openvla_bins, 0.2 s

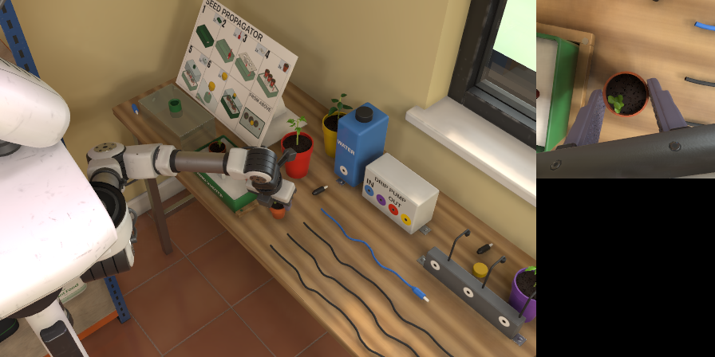R 24 60 1527, 18 40 90, 89 32 -32, 47. Base. Camera 1217, -2 -68 -74

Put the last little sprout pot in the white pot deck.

126 113 114 128 128 128 104 128 128 128
